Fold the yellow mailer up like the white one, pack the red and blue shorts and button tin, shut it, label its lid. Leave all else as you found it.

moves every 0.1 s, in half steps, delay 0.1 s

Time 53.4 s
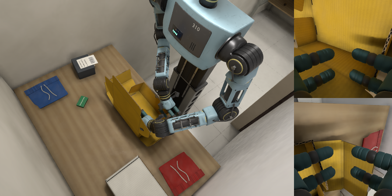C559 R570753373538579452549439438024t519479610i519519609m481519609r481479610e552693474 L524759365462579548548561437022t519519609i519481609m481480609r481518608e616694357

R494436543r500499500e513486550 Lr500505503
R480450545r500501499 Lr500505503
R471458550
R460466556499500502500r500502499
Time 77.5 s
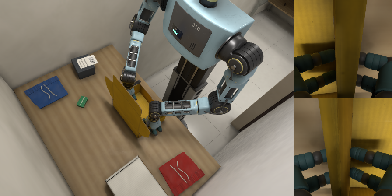C559 R504777412497600503561504421016t519485606i519517608m481517608r481486604e517693480 L544778362507599492561489422005t519505607i519485606m481485606r481505606e611696366

Rt500494502i500505501m500505500r500492504 L502512499500500500500
R501498498496498495500t500495502i500505501m500504501r500494504
R501500498497500497500t500503502i500502501r500501504
R501500498t500504501i500501501m500501501r500502502
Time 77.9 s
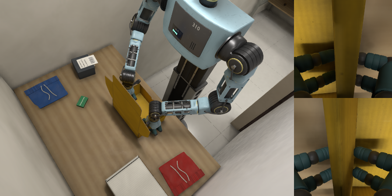C559 R504776412499600501561501421027t519480609i519522608m481522608r481480607e517692481 L544778362506599492561490422005t519505607i519485606m481485606r481505606e611696366

Ri500501501r500503502
R500500500500500500500t500505500r500504501
Rt500505500r500505500
Rt500505500r500505500
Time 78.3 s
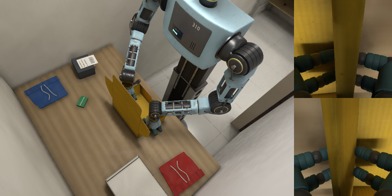C559 R504776412500600501561501421021t519486609i519523609m481523609r481485609e517692481 L544778362506599492561490422005t519505607i519485606m481485606r481505606e611696366

R498500501502500501500t500499500r500505500
Rt500499500r500505500
Rt500503498i500496498m500496498r500503498
R500502500t500508495i500488494m500489494r500509493
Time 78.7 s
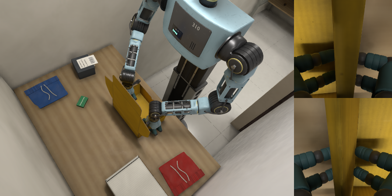C559 R504776412499600502561502421021t519487609i519523609m481523609r481488610e517692481 L544778362506599492561490422005t519505607i519485606m481485606r481505606e611696366

Rt500512491i500482488m500482488r500514486
R500500500502500501500t500511492i500482488m500482488r500516486
Ri500487491m500486491r500513490
Rt500506498m500489493r500510494
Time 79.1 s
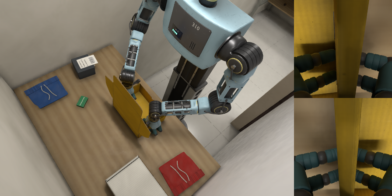C559 R504777413499600503561503421005t519494604i519515606m481515605r481494604e516693481 L544778362506599492561490422005t519506607i519485606m481485606r481506606e612696366

Rt500505498i500490493
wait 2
R501504498503500503500t500504498i500491493m500491493r500508495
R500508500508500506500t500503498i500492494m500492494r500507496
R500514500509500508500t500503499i500493495m500493495r500506497
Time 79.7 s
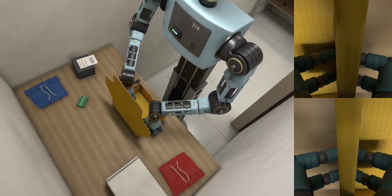C559 R504777413498600503561504421006t519493605i519515606m481515606r481494605e517693480 L544778362506599492561490422005t519506607i519485606m481485606r481505606e612696366

R500516500508498506500i500494495
R500518500506498505500t500503499m500494495r500505497
R502524499506500505500i500495496m500494496
R501522498t500502500m500495497r500504499
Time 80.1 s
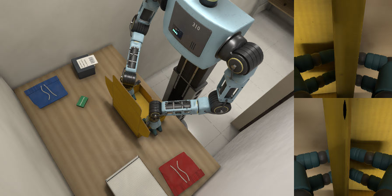C559 R503778413494600507561510421004t519494605i519514605m481514604r481494604e517693478 L544778362506599492561490422005t519506607i519485606m481485606r481505606e611696366

Rt500502499r500505498
Ri500496498m500496498
hold
Rr500504498
hold
Rt500500501i500499500m500499500r500502500
R502522499505500503500t500499502i500502501m500501501r500500502
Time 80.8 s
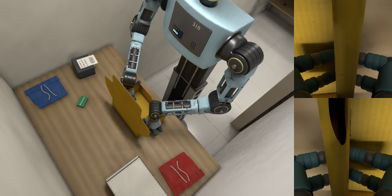C559 R503778413494600507561510421005t519493604i519514604m481514604r481494603e517693478 L544778362506599492561490422005t519506607i519485606m481485606r481505606e611696366

Rt500498502i500503502m500503502r500498503
Rt500498502i500504503m500504503r500498503
R502520499505500503500i500504503m500504503r500498503
Rt500501502i500502502m500501502r500500502
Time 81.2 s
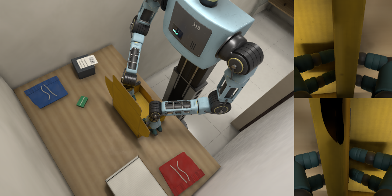C559 R503779413493599508560511421010t519491607i519517606m481517606r481491606e517693477 L544778362506599492561490422005t519506607i519485606m481485606r481505606e611696366

Rt500501501m500501501
Rr500500501
R500518500504498501500
hold
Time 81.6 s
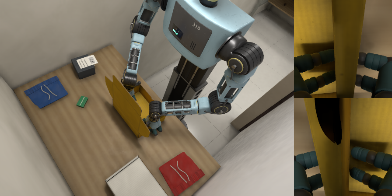C559 R503779413493599508560511421011t519491608i519518608m481518608r481491608e517693477 L544778362506599492561490422005t519506607i519485606m481485606r481505606e611696366

hold
hold
R500520500505500503500
R500522500507500504500
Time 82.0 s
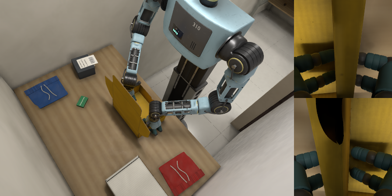C559 R503779413492599509561511422011t519491608i519518608m481518608r481491608e517693477 L544778362506599492561490422005t519506607i519485606m481485606r481505606e611696366

hold
hold
R502520499
R502518499504500501500
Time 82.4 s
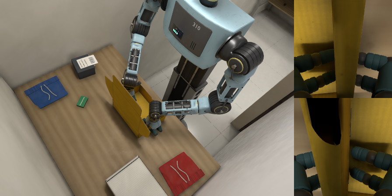C559 R503779413492599510561513422011t519491608i519518608m481518608r481491608e517694476 L544778362506599492561490422005t519506607i519485606m481485606r481506606e611696366

R502502499502500499500
R500486500499500498500
R500482500497500497500
R500484500497500497500
hold
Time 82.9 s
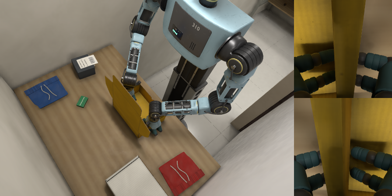C559 R503777413494599508561510422011t519491608i519518608m481518608r481491608e517693479 L544778362506599492561490422005t519506607i519485606m481485606r481505606e612696366

hold
hold
hold
R499500498497500497500t500499501i500501501m500501501r500499501e507502504 L501508498502500501500t500499500i500502500m500501500r500498500
R499502498494500495500t500493501i500503501m500503501r500493501e507500508 L501504498506500505500t500501500i500501500m500501500r500501500
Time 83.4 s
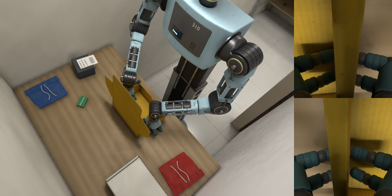C559 R503777413495600507561509421011t519491608i519518608m481518608r481491608e517693479 L544778362506600492561490422005t519506607i519485606m481485606r481506606e612696366

R500502500492500494500t500489501i500506502m500506502r500487502 L501500496508500506500t500502500i500498500m500498500r500502500
R500502500492500494500t500485500i500506501m500506501r500485500 L501498496508500506500t500504500i500496500m500496500r500504500
R500502500492500494500t500489500r500489500 L501496496510500505500t500511500i500491503m500491503r500514501
R501500502492500494500 L501490498510500507500t500517501i500486507m500486507r500518502
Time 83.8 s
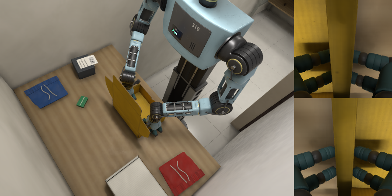C559 R503777413498600503561504421028t519479609i519523609m481523609r481479610e517693481 L544778362503600496562495421010t519509607i519482606m481482606r481508606e614696365

R502480501 L502472499t500515502i500490506m500490506r500515502e517498501
R503454503 L502450501i500496502m500496503r500508502
R506418505 L505418503i500502498m500502498r500503501
R509394508 L509392508
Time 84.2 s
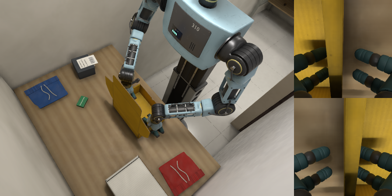C559 R503772413500600500561500421034t519475609i519525609m481525609r481475609e516692485 L544773361500600500562500421036t519525609i519473612m481472612r481524609e617695365

R511376509 L511376509
R513378509 L513376509
R510412507 L510412507
R506454505
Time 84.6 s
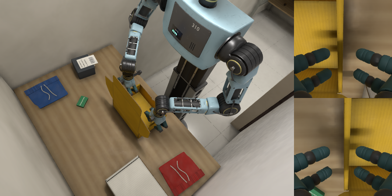C559 R505753414500600500562500421034t519475609i519525609m481525609r481475609e514689490 L545752363500600500562500421034t519525609i519475610m481475609r481524609e622694364

L502486501
hold
hold
hold
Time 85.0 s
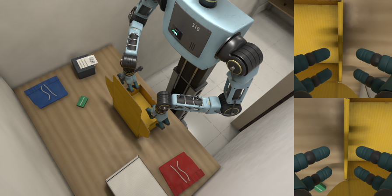C559 R505749415500600500561500421034t519475609i519525609m481525609r481475609e514689490 L546749363500600500562500421034t519525609i519475609m481475609r481524609e622694363

Lt500502503i500499503m500498503r500502503
Lt500510512i500490512m500490512r500511512
Lt500524520i500475521m500475521r500526521
Lt500532519i500465519m500465519r500535519
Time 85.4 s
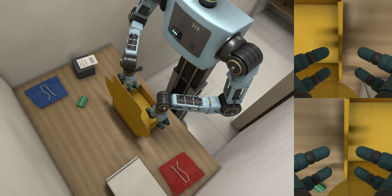C559 R505749415500600500561500421034t519475609i519525609m481525609r481475609e514689490 L546749363500600500562500421063t519541625i519461624m481461624r481539624e622694363

Lt500531511i500469512m500469512r500531512
Lt500519503i500482504m500482504r500518504
L502500501i500490500m500490500r500510501
hold
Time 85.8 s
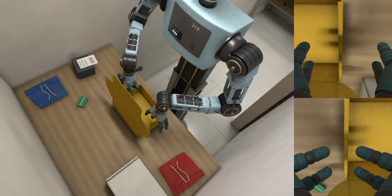C559 R505749415500600500561500421034t519475609i519525609m481525609r481475609e514689490 L546749363500600500562500421112t519565631i519436632m481436632r481564632e622694363

hold
Rt500498503i500502503m500502503r500499503 Lr500501500
Rt500490512i500511512m500511512r500490512
Rt500477519i500525520m500526520r500475520
Rt500468519i500535519m500535519r500465519
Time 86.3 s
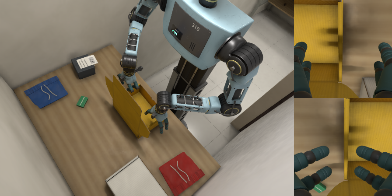C559 R505749415500600500562500421045t519469617i519530616m481530616r481470616e514689490 L546749363500600500562500421112t519566631i519434631m481434631r481566632e622694363

Rt500469511i500531512m500531512r500469512
Rt500481503i500518504m500517504r500482504
Rt500491499i500510500m500509500r500490500
hold
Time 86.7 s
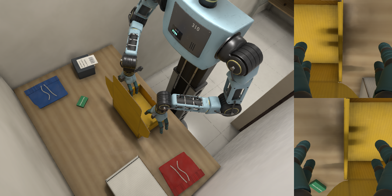C559 R505749415500600500561500421111t519436631i519563631m481563631r481438631e514689490 L546749363500600500562500421112t519566631i519434631m481434631r481566632e622694363

Rt500499500m500503500
R501500502 L507498496500490506500t500489500i500512500m500512500r500488500
R497500505 L519496488501472518500
R495500510 L529496479502454529500t500489499m500511499r500490499e576476532
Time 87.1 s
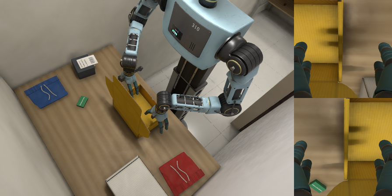C559 R505749415500600500562500421112t519434631i519566631m481566631r481434631e514689490 L546749362499600500564501423106t519560632i519439632m481438632r481561632e625693364

R493498512 L538496474506444534500t500490499i500510499m500510499r500491499
R493498512 L540496472510440533500t500489499i500511499m500511499r500491499
R493498510 L541496469515440531500t500488500i500511500m500512500r500489500
R493500510 L539498468521442529500t500488500i500512500m500513500r500489500
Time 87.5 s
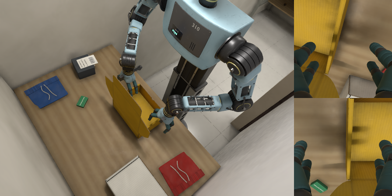C559 R504749416500600500562500421112t519434631i519566631m481566631r481434631e513688492 L551748358480598501583518448079t519547631i519452631m481451631r481549631e639687371

R493500510 L538498466526444526500t500489500i500512500m500513500r500488500
R493500510 L538500466531444522500t500495500i500510500m500506500r500489500e542468538
R493500510 L537500464535444519500t500496500i500505500m500505500r500496500
R491500513 L538502466537444514500t500499500i500501500m500501500
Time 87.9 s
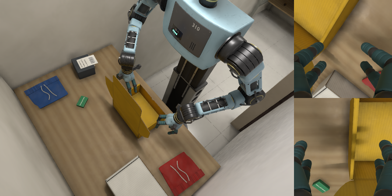C559 R502749418500600500562500421112t519434631i519566631m481566631r481434631e513687493 L558748352463592509591538487055t519536631i519464631m481463631r481536631e647682377

R491500513 L535502465540446509500t500495500i500505500m500507500r500496500
R491500513 L534504465543446504500t500499500i500501500m500501500r500499500
R493500510 L529502464542446500500t500496499i500506499m500506499r500494499
R493500510 L529504464543446496500t500501500i500499500m500499500r500499500
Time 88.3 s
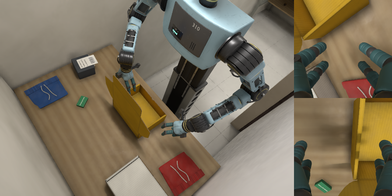C559 R501749420500600500561500421112t519434631i519566631m481566631r481434631e512686495 L563748347455588517589541521050t519533631i519466631m481467631r481535631e649680379

R493498510 L525502465541446492500i500499500
R491498511 L526502467540446488500r500501500
R491500511 L524502468537444485500
R491500511 L521502467534444480500e473520506
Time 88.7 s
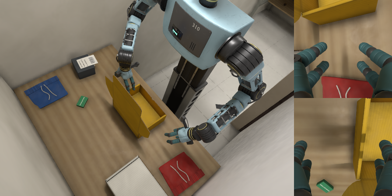C559 R499749422500600500562500421112t519434631i519566631m481566631r481434631e511685497 L567749341453585523577527557051t519533631i519466631m481466631r481534631e646682380

R493500512 L520502467531444476500
R493500512 L518502468528442473500
R493500512 L514502469523442472500
R491500511 L512500469518442470500
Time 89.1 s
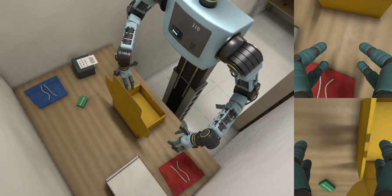C559 R498749424500600500562500421112t519434631i519566631m481566631r481434631e511684498 L571749334458588523552502585051t519534631i519466631m481466631r481534631e641686380

R491500511 L510500470514440469500
R491500511 L510502470509440468500
R493500510 L508504471504440465500
R493500512 L506504471500440465500
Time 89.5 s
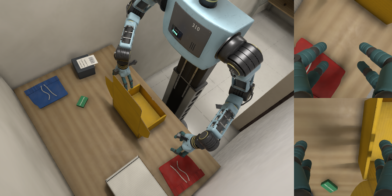C559 R496749426500600500561500421112t519434631i519566631m481566631r481434631e510682500 L573749330466592518523490597052t519534631i519466631m481466631r481534631e636689381

R493500512 L505506474496440464500
R493500512 L503506474490442465500
R493498510 L501508475484442465500
R491498511 L499512475477444465500
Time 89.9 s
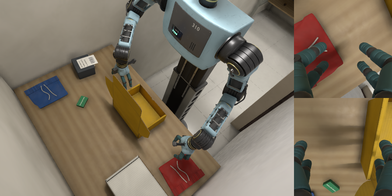C559 R495749427500600500562500421112t519434631i519566631m481566631r481434631e510681501 L574751325482598506486492599052t519534631i519466631m481466631r481534631e629691383

R491498511 L498514473473446464500
R491500513 L497518476466452464500
R493500510 L497522474461456466500
R495500510 L496518480462466471500
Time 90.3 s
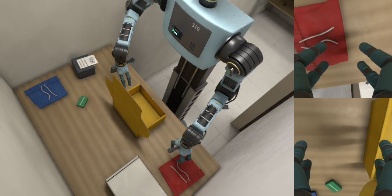C559 R493749429500600500562500421112t519434631i519566631m481566631r481434631e509680503 L574753320504599488457513589052t519534631i519466631m481466631r481534631e620694385

hold
L499504496
L502502499
hold
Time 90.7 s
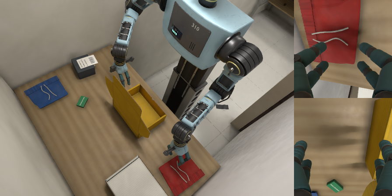C559 R493749430500600500562500421112t519434631i519566631m481566631r481434631e509679503 L573755317516596475449529581052t519534631i519466631m481466631r481534631e617694386

hold
hold
hold
L502544499
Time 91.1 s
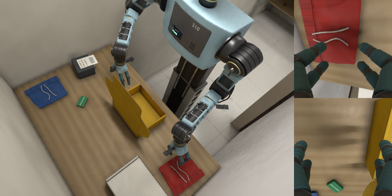C559 R493749430500600500562500421112t519434631i519566631m481566631r481434631e509679503 L574755317515596475449529581052t519534631i519466631m481466631r481534631e618694386

L504586499
L504604499
L504588499
L504558499
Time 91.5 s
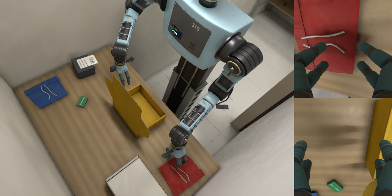C559 R493749430500600500562500421112t519434631i519566631m481566631r481434631e509679503 L574771317516596475449529581052t519534631i519466631m481466631r481534631e615695383

L504534499
L507516494
L511506486
L514498483
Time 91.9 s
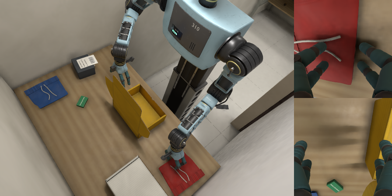C559 R493749430500600500562500421112t519434631i519566631m481566631r481434631e509679503 L575774316515596475449529581052t519534631i519466631m481466631r481534631e615695382

L512492484
L511482486495500497500
L509472489493500496500
L511462488490500493500
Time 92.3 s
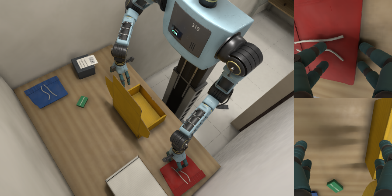C559 R493749430500600500562500421112t519434631i519566631m481566631r481434631e509679503 L576771313517595473449532580052t519534631i519466631m481466631r481534631e616695382

L511458486487500491500
L513456481485500490500
L514458477482500489500e513498500
L519464473480500487500e513498496
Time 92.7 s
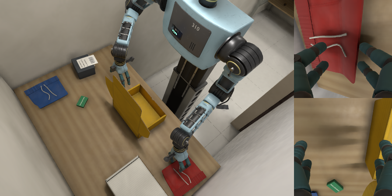C559 R493749430500600500562500421112t519434631i519566631m481566631r481434631e509679503 L578765310521592466451540578052t519534631i519466631m481466631r481534631e617695383

L520470469480500487500
L521476467480500489500
L523480464483500491500
L525488464485500492500
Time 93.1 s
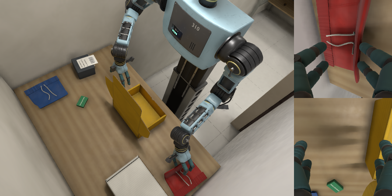C559 R493749430500600500562500421112t519434631i519566631m481566631r481434631e509679503 L582760305527585456454552572052t519534631i519466631m481466631r481534631e619694382

L527498463490500493500
L525508464t500501500
L523518466500500500500
L517526474510500505500
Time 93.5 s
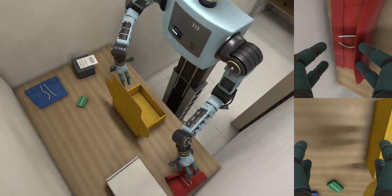C559 R493749430500600500562500421112t519434631i519566631m481566631r481434631e509679503 L586760299530583452456556570052t519534631i519466631m481466631r481533631e619695379

L511528486518500511500r500502501
L501530502523500516500
L495530512526500517500
L491530519531500520500
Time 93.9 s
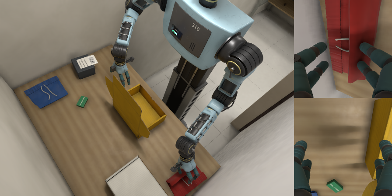C559 R493749430500600500562500421112t519434631i519566631m481566631r481434631e509679503 L586765298524590463452544576052t519534631i519466631m481466631r481535632e619695376

L488528522531500520500t500494500i500506500m500506500r500494500
L489522520525500515500t500488500i500512500m500512500r500488499
L489514518515500510500t500488500i500512500m500512500r500500499
L492508515508500506500t500488500i500512500m500512500
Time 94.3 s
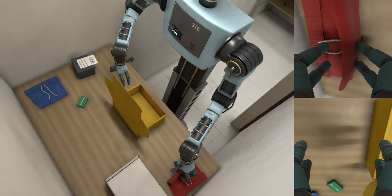C559 R493749430500600500562500421112t519434631i519566631m481566631r481434631e509679503 L584769301515596477449527581035t519525631i519474631m481474631r481528631e618695374

L492506515506500505500t500504500i500512500m500512500
L494506514506500505500t500493497i500512496m500512496r500483496
L494506514506500505500t500483493i500525488m500525488r500464489
L494506514505500503500t500472489i500532481m500531481r500455481
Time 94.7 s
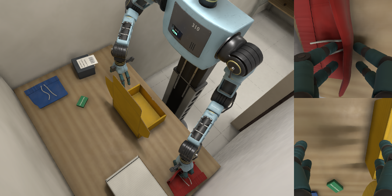C559 R493749430500600500562500421112t519434631i519566631m481566631r481434631e509679503 L582771304512597480448523582010t519516629i519490628m481490627r481517628e618695375

L494506514505500503500t500479491i500525484m500525485r500468484
Lr500473486
hold
hold
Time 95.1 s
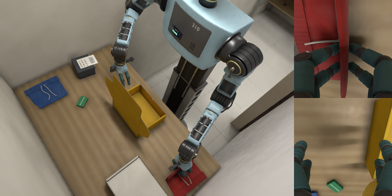C559 R493749430500600500562500421112t519434631i519566631m481566631r481434631e509679503 L581771306511598482448521583009t519515628i519490627m481491627r481515628e617695375

Lt500482492i500524486
hold
L501494502
L499470504e511498503
L497440505
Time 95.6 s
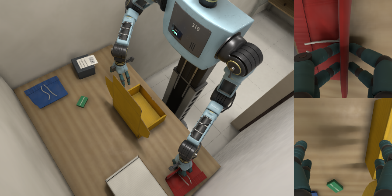C559 R493749430500600500562500421112t519434631i519566631m481566631r481434631e509679503 L581771306511598482448521583009t519515629i519490627m481491627r481515628e618695375

L499404504
L501380502
L502366501
L502370499
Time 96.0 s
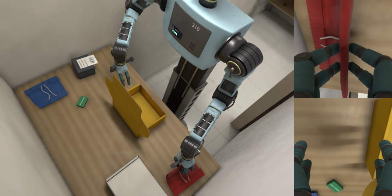C559 R493749430500600500562500421112t519434631i519566631m481566631r481434631e509679503 L581755306511598482448521583009t519515629i519490627m481491627r481515628e621695377

L502406499
L502450499
hold
hold
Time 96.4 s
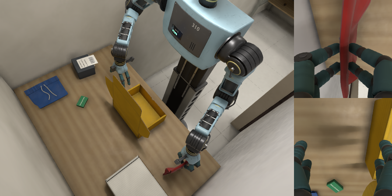C559 R493749430500600500562500421112t519434631i519566631m481566631r481434631e509679503 L581740306511598482448521583009t519515629i519490627m481491627r481515628e621695377

hold
hold
L509494502497514503500
L515488502493528506500e546486509
